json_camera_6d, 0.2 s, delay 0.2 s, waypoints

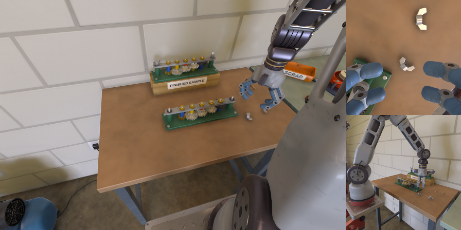R 315 -53 614, 0 67 74, 69 53 -49, 49, tips 18 -32 131, 18 32 131, -18 32 130, -18 -32 130. Base. Head -15 48. Camera 497, 0 -68 -74
{"arm": {"position": [0.315, -0.053, 0.614], "rotation": [0.724, -0.512, 0.463, 0.690, 0.533, -0.489], "gripper": 0.049, "thumb": [0.018, -0.032, 0.131], "index": [0.018, 0.032, 0.131], "middle": [-0.018, 0.032, 0.130], "ring": [-0.018, -0.032, 0.130]}, "base": [0.000, 0.000, 0.000], "head": [-0.265, 0.829]}

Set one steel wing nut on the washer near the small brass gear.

{"arm": {"position": [0.331, -0.008, 0.646], "rotation": [0.999, -0.040, 0.029, 0.049, 0.734, -0.678], "gripper": 0.049, "thumb": [0.018, -0.032, 0.131], "index": [0.018, 0.032, 0.131], "middle": [-0.018, 0.032, 0.130], "ring": [-0.018, -0.032, 0.130]}, "base": [0.000, 0.000, 0.000], "head": [-0.265, 0.829]}
